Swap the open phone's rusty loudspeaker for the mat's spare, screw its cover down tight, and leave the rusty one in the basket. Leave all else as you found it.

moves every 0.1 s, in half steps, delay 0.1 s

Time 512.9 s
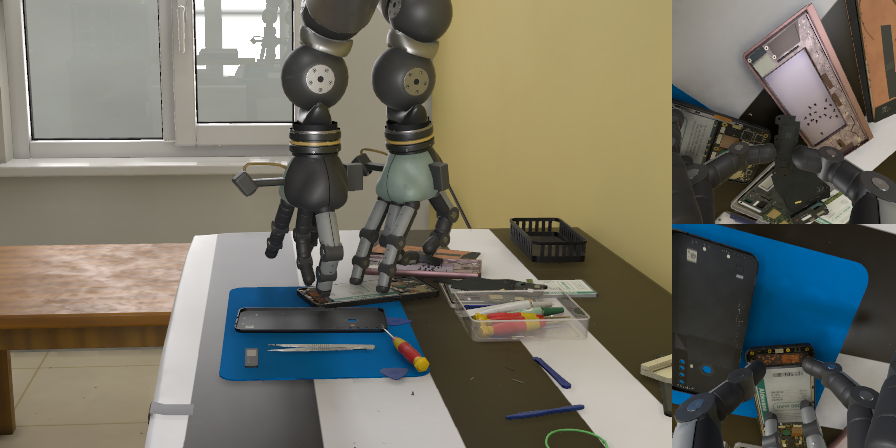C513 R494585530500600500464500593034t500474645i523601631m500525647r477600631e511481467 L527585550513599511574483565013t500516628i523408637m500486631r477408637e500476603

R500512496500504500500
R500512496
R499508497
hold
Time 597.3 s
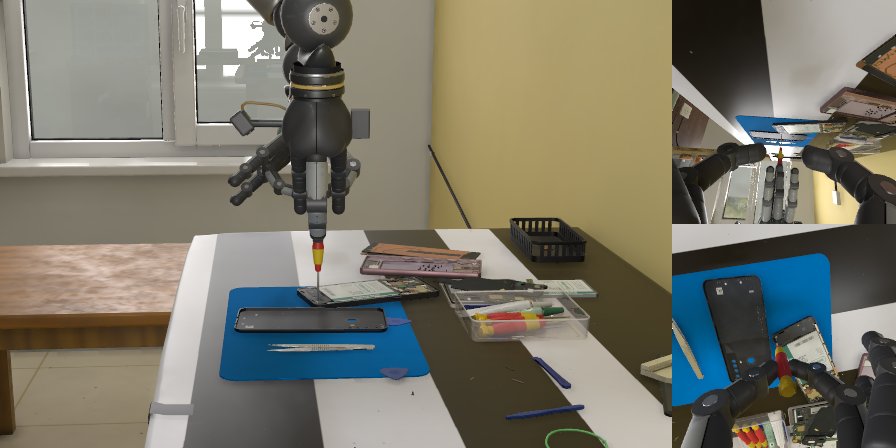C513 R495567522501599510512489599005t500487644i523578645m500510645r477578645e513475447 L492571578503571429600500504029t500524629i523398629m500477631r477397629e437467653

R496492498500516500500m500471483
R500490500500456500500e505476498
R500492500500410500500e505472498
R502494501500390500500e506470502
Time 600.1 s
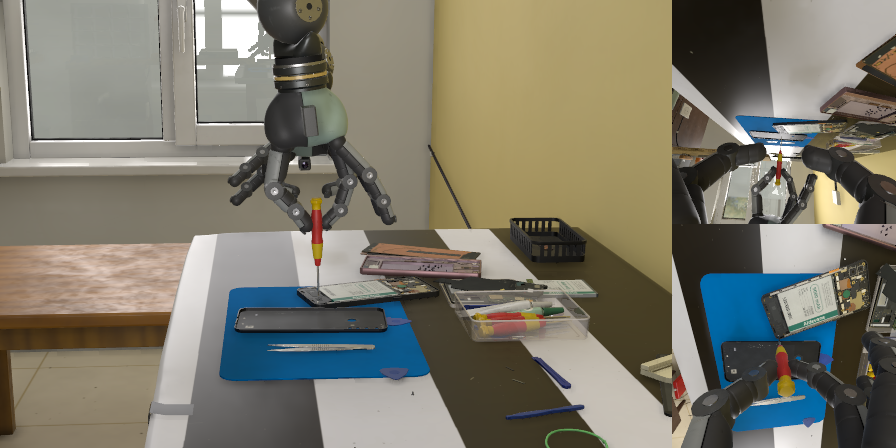C513 R494565522510599502598490515005t500487644i523578645m500510645r477578645e510440473 L492571579503571429600500504029t500524629i523398629m500477631r477397629e438466653

R498500499500500500500
hold
hold
R496504498
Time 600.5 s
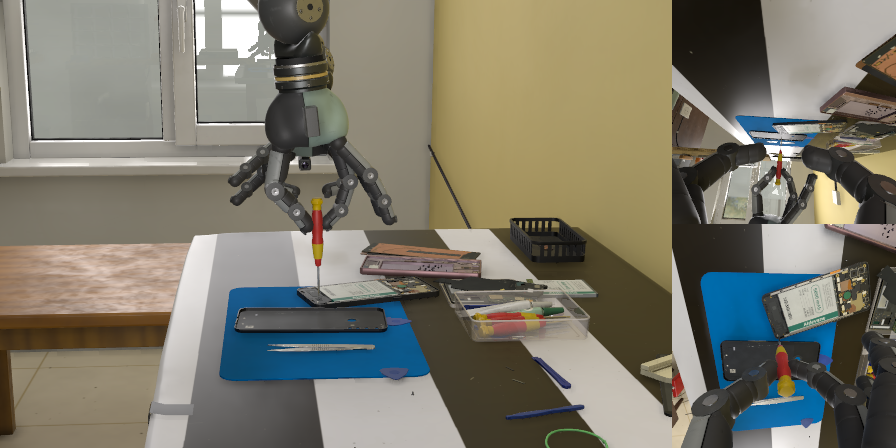C513 R494565522510599502598490515005t500487644i523578645m500510645r477578645e510440473 L492571579503571429600500504029t500524629i523398629m500477631r477397629e438466653

R494508498
R496510498
R499508497
R499504497
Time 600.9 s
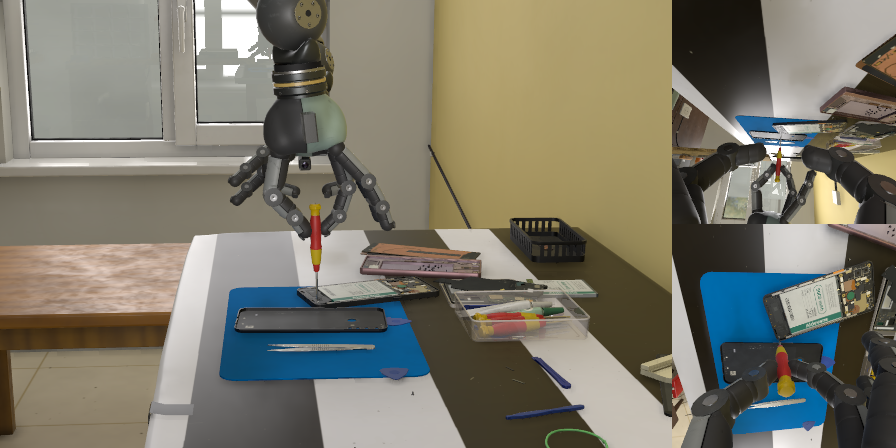C513 R494567522510599502598490515005t500487644i523578645m500510645r477578645e510442474 L492571579503571429600500504029t500524629i523398629m500477631r477397629e438466653

hold
R499504497
hold
R499504497500508500500
R496504498500548500500
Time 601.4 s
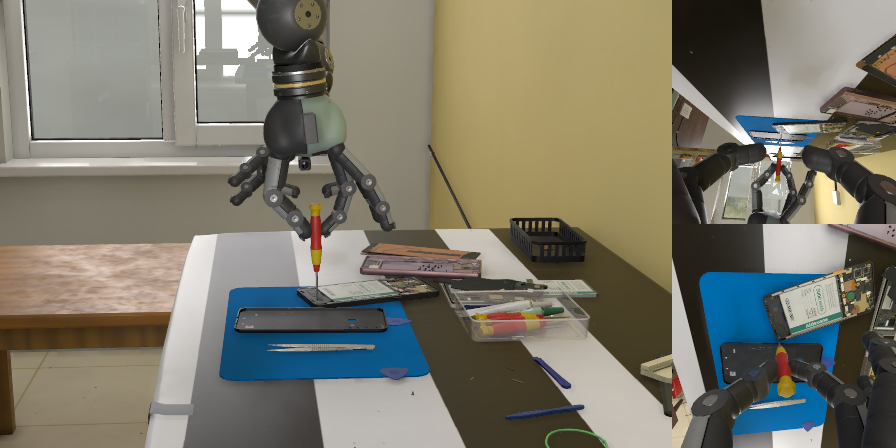C513 R494567522510599502598490514005t500487644i523578645m500510645r477578645e510442474 L492571579503571429600500504029t500524629i523398629m500477631r477397629e438466653

R496504500500590500500e510554491
R495504502500612500500 Le496504500
R496504500501616498500
R496502500501616498500
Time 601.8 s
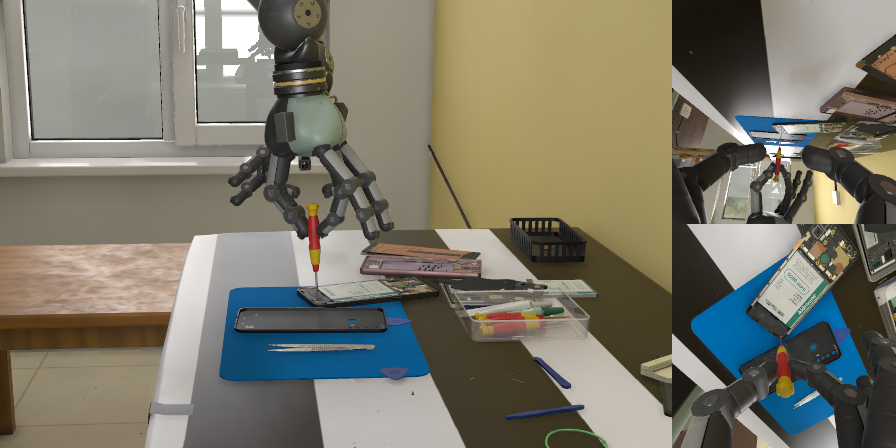C513 R493567522509600495587490451005t500487644i523578645m500510645r477578645e512450472 L492571578503571429600500504029t500524629i523398629m500477631r477397629e438466653

R497502501501618498500
R499504502500618500500e502528496
R500502500502616501500
R500502500501616498500m500472484
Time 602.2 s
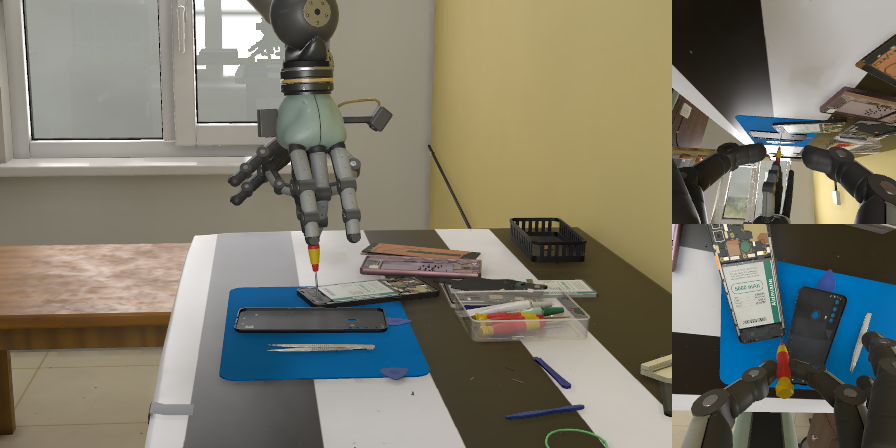C513 R493567523502600490519490402005t500487644i523578645m500510645r477578645e512457472 L492571579503571429600500504029t500524629i523398629m500477631r477397629e438466653

R500504500501616498500e503526482
R500504500501616498500e503520482
R503502499500616500500e504506480
R503502497500616500500
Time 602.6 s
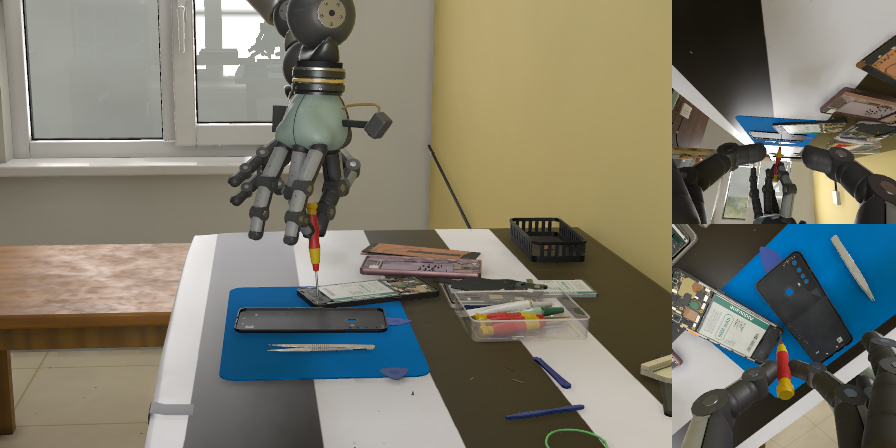C513 R493567524495600492439490421005t500487644i523578645m500510645r477578645e513462467 L492571579503571429600500504029t500524629i523398629m500477631r477397629e437467653

R503502497501618498500e504526465
R502502496503616499500
R501504494502616501500
R501504494502616501500e500524463
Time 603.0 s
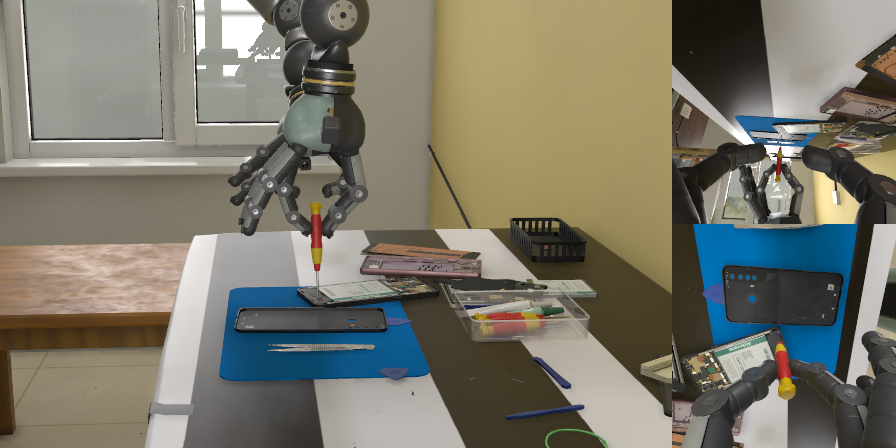C513 R494567524491600499401491495005t500487644i523578645m500510645r477578645e514466460 L492571579503571429600500504029t500524629i523398629m500477631r477397629e437467653

R501502494500618500500e501504472
R499502493500616500500
R499504493502616501500
R497504492503616499500
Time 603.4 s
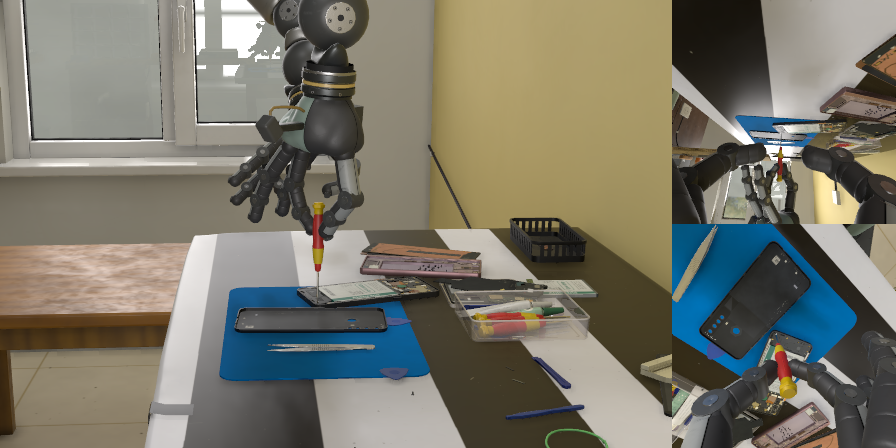C513 R495567523494599508440490579005t500487644i523578645m500510646r477578645e514471450 L492571579503571429600500504029t500524629i523398629m500477631r477397629e437466653

R497504492501618498500e495530481
R496504494500616500500
R496502494500606500500e501496507
R497498497500568500500e505474513
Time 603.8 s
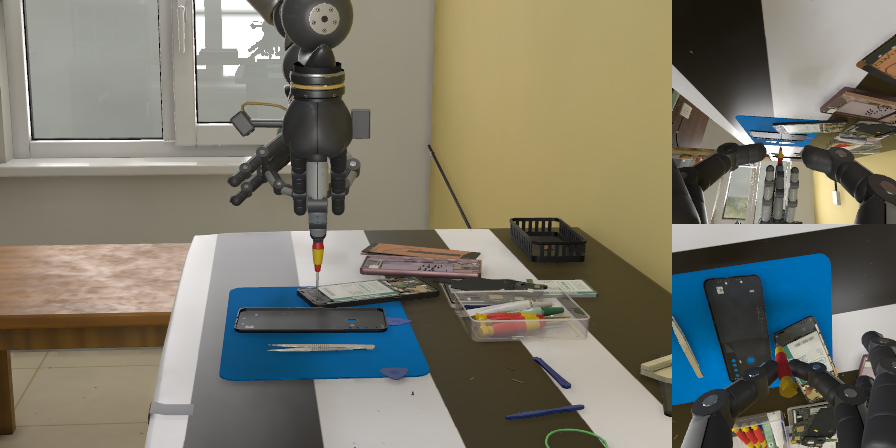C513 R495567522502600510519490598005t500487644i523578645m500510646r477578645e513474449 L492571578503571429600500504029t500524629i523398629m500477631r477397629e437467653

R499494497500522500500e506470507
R499490497500462500500e506460507
R500490500500412500500e506456507
R501494503500390500500e504466506
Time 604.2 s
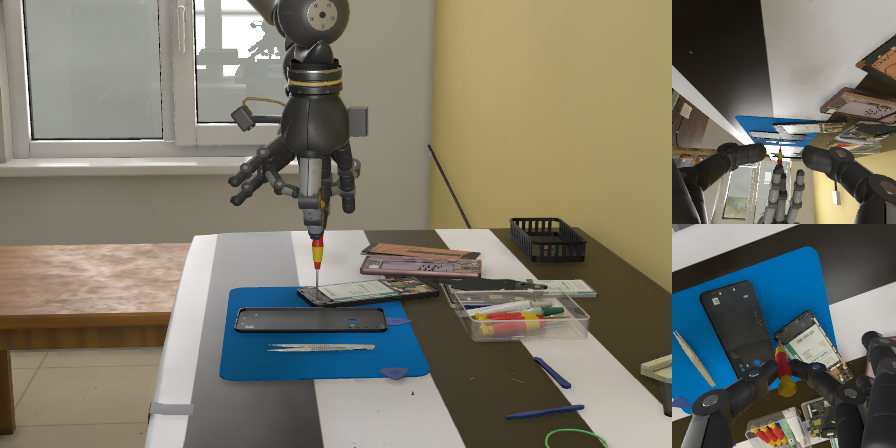C513 R495566522501600509508490599005t500487644i523578645m500510646r477578645e514469450 L492571578503571429600500504029t500524629i523398629m500477631r477397629e437467653

R501496503499386502500
R499498502499386502500
R498498504500384500500
R495500502500384500500
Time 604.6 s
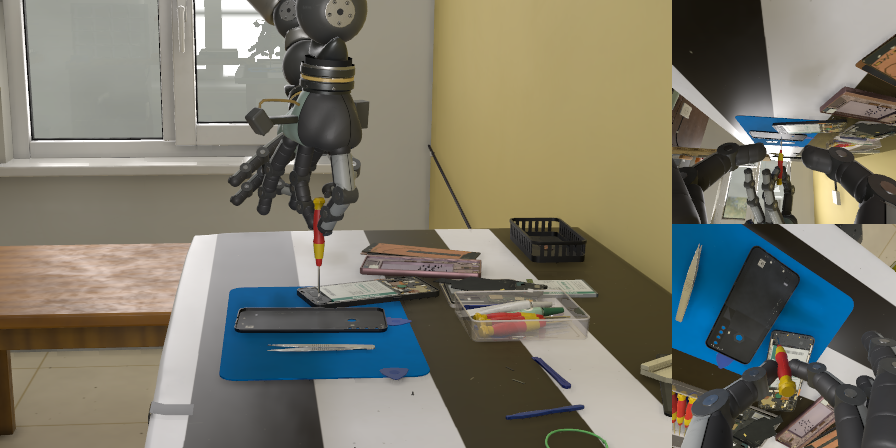C513 R495566523493600507431490572005t500487644i523578645m500510646r477578645e515462453 L492571579503571429600500504029t500524629i523398629m500477631r477397629e437467653

R497498501500384500500
R496498500499384502500
R496498500499386502500
R494498499500386500500e488464554
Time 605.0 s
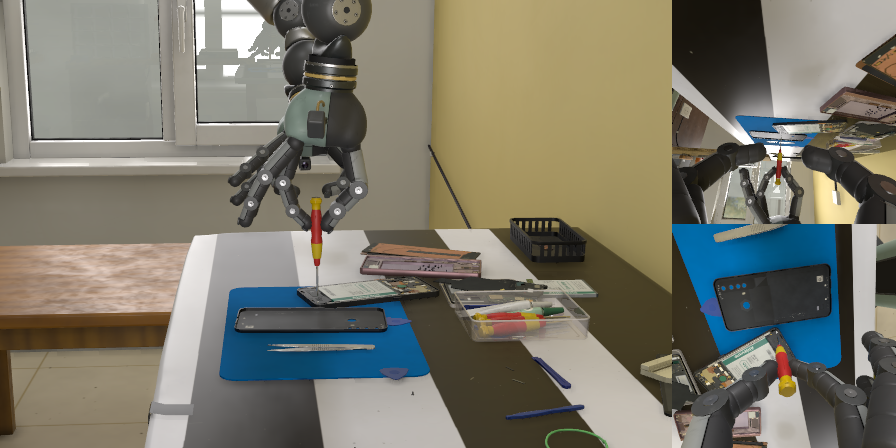C513 R494566523490599499401490494005t500487644i523578645m500510646r477578645e514456461 L492571579503571429600500504029t500524629i523398629m500477631r477397629e437467653

R494498498500384500500
R494498498500384500500
R494498498500386500500
R495498496500386500500e488480532
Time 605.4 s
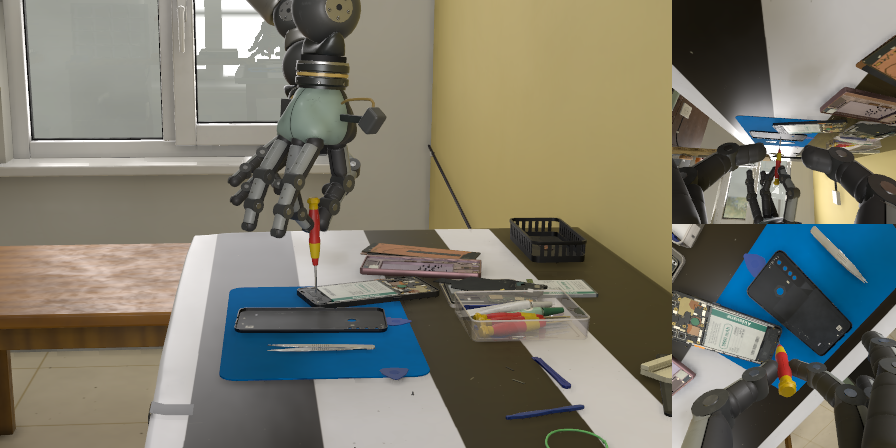C513 R493566523495600492449490415005t500487644i523578645m500510646r477578645e511446474 L492571579503571429600500504029t500524629i523398629m500477631r477397629e437467653

R496498494499384502500e495496517
R498498495499386502500e498500510
R498498495500386500500e500510500
R498500495500384500500e503514493
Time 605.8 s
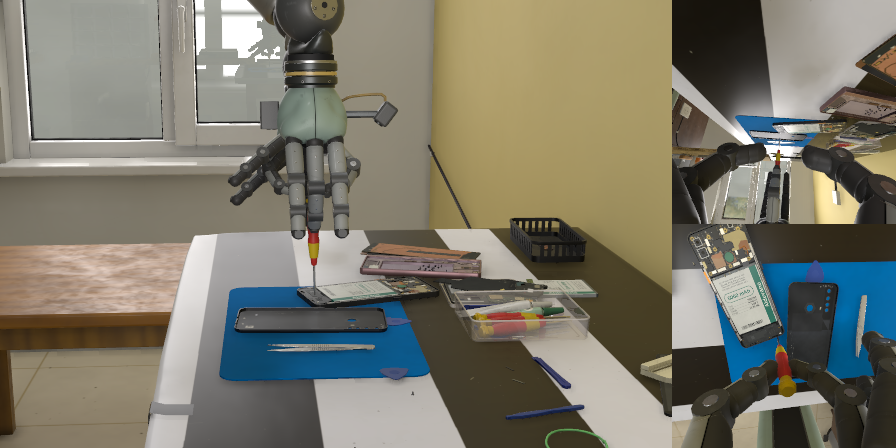C513 R493565523502600491522490403005t500487644i523578645m500510646r477578645e510445476 L492571578503571429600500504029t500524629i523398629m500477631r477397629e438466653

R496500494499386502500e506518485
R501496494499386502500
R501498494500384500500
R502498496500384500500
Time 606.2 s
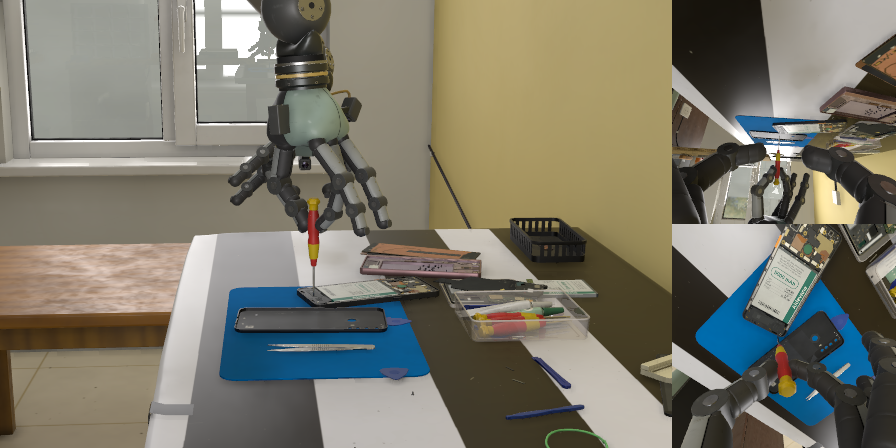C513 R493565522508600496588491453005t500487644i523578645m500510646r477578645e511447473 L492571578503571429600500504029t500524629i523398629m500477631r477397629e437467653

R501500498499390502500
R502498496500430500500
R500498496500474500500
hold
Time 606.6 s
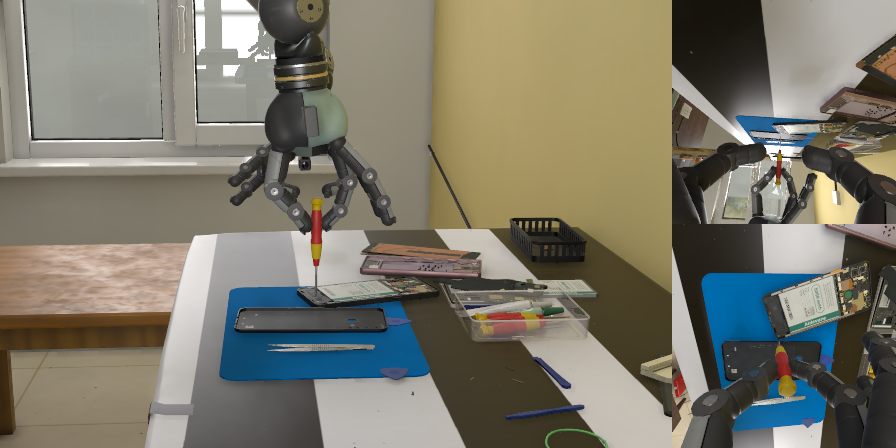C513 R494565522510600502598490516005t500487644i523578645m500510646r477578645e510441473 L492571579503571429600500504029t500524629i523398629m500477631r477397629e437467653

R498500499500500500500
hold
R499502497
R501508498
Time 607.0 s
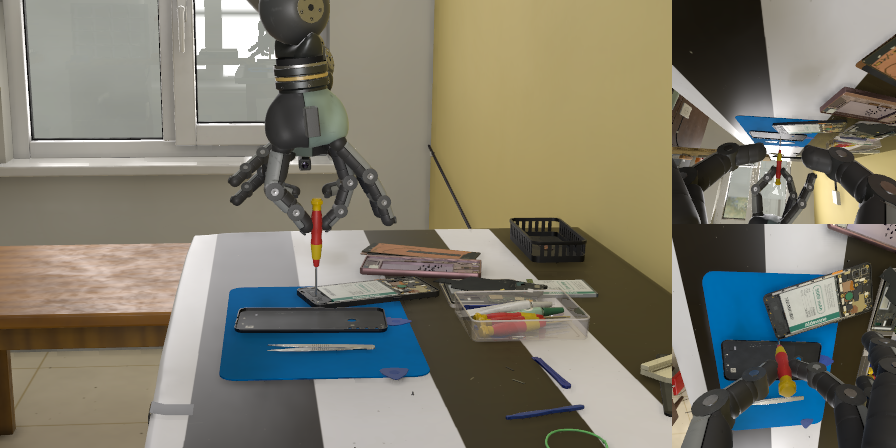C513 R494566522509600502598491516005t500487644i523578645m500510646r477578645e510441473 L492571579503571429600500504029t500524629i523398629m500477631r477397629e437467653

R501510498
R499508497
R499504497
hold
